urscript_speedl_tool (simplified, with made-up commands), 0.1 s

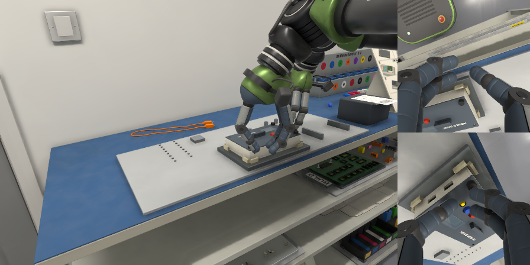R 232 231 624, -25 94 -24, -2 -25 -97, 13, tips 0 -16 145, 12 15 147, -12 14 147. L 115 204 439, -1 100 0, -100 -1 -2, 14, tips 0 16 145, 12 -15 147, -12 -15 146. Base. Camera 308, -3 36 93, 100 7 0

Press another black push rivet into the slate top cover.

right: speedl(in_tool([0.009, -0.089, -0.060, 0.06, -0.02, 0.22]), a=5)
right: rq_move(226)
right: set_thumb([0.000, -0.012, 0.000])
right: set_index([0.000, 0.013, -0.002])
right: set_middle([0.000, 0.000, 0.000])
left: speedl(in_tool([-0.003, 0.002, 0.001, 0.00, 0.00, 0.00]), a=5)
left: rq_move(227)
left: set_thumb([0.000, 0.000, 0.000])
left: set_index([0.000, 0.000, 0.000])
left: set_middle([0.000, 0.000, 0.000])
set_base([0.000, 0.000, 0.00])
